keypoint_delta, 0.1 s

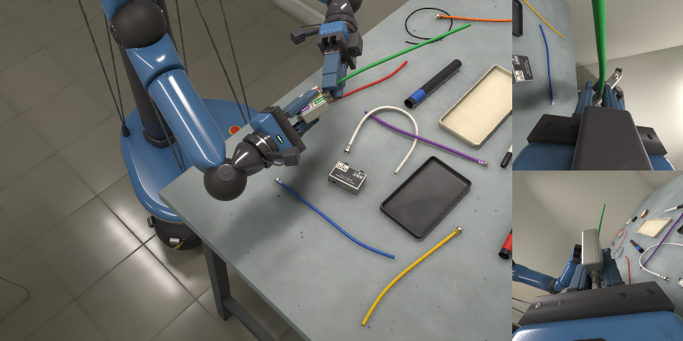R 101 708 631, 73 -12 67, 54 71 -45, 24. L 137 710 670, -17 17 -97, -44 -89 -8, 21. Base. Camera 932, -1 83 56, 100 1 0

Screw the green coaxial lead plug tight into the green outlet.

R500500500512515490488482511 L512520498474458512479455493 B500500500
